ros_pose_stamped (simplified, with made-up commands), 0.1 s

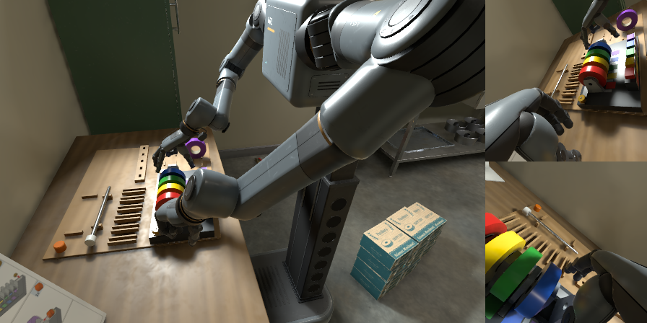R 433 -92 119, 0 -2 -100, 100 -6 0, 96, tips 17 -11 122, 29 106 124, 6 105 125, -13 41 60. L 418 281 181, 0 0 -100, -66 75 0, 32, tips 17 -22 123, 26 -71 125, 6 -72 125, -13 -41 67. Base. Camera 394 717 673, -20 -80 -56, -97 23 2
right_pose: {position: {x: 0.4329, y: -0.0920, z: 0.1186}, orientation: {x: 0.728, y: 0.686, z: -0.010, w: 0.007}}
right_gripper: {position: 0.0960}
right_thumb: {thumb_x: 0.0171, thumb_y: -0.0115, thumb_z: 0.1223}
right_index: {index_x: 0.0290, index_y: 0.1056, index_z: 0.1236}
right_middle: {middle_x: 0.0056, middle_y: 0.1054, middle_z: 0.1248}
right_ring: {ring_x: -0.0133, ring_y: 0.0410, ring_z: 0.0600}
left_pose: {position: {x: 0.4183, y: 0.2809, z: 0.1812}, orientation: {x: 0.353, y: -0.936, z: 0.002, w: 0.001}}
left_gripper: {position: 0.0323}
left_thumb: {thumb_x: 0.0172, thumb_y: -0.0224, thumb_z: 0.1234}
left_index: {index_x: 0.0257, index_y: -0.0709, index_z: 0.1248}
left_middle: {middle_x: 0.0056, middle_y: -0.0715, middle_z: 0.1249}
left_ring: {ring_x: -0.0131, ring_y: -0.0406, ring_z: 0.0667}
base: {forward: 0.0000, left: 0.0000, turn_left: 0.000}

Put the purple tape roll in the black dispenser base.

right_pose: {position: {x: 0.4109, y: -0.1480, z: 0.1185}, orientation: {x: 0.728, y: 0.686, z: -0.007, w: 0.004}}
right_thumb: {thumb_x: 0.0172, thumb_y: -0.0127, thumb_z: 0.1222}
right_index: {index_x: 0.0294, index_y: 0.1062, index_z: 0.1236}
right_middle: {middle_x: 0.0056, middle_y: 0.1069, middle_z: 0.1246}
right_ring: {ring_x: -0.0133, ring_y: 0.0400, ring_z: 0.0659}
left_pose: {position: {x: 0.4176, y: 0.2796, z: 0.1820}, orientation: {x: 0.353, y: -0.936, z: 0.001, w: 0.000}}
left_gripper: {position: 0.0327}
left_thumb: {thumb_x: 0.0170, thumb_y: -0.0218, thumb_z: 0.1234}
left_index: {index_x: 0.0256, index_y: -0.0714, index_z: 0.1247}
left_ring: {ring_x: -0.0132, ring_y: -0.0406, ring_z: 0.0668}
base: {forward: 0.0001, left: 0.0000, turn_left: 0.000}
